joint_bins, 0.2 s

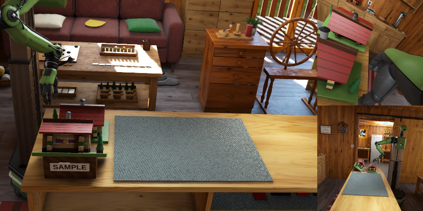R joints -64 61 125 -88 156, 111 -478 135, 8 -15 -99, -24 -96 12, 75, tips 15 2 125, 23 92 126, 7 92 126, -10 40 66. Torso joints 864. Base. Camera 396 -2124 1036, 11 87 -49, 99 -9 8

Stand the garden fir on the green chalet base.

132 103 149 89 146 255 128 126 128 128 130 128 128 130 128 128 128 128 128 128 128 128
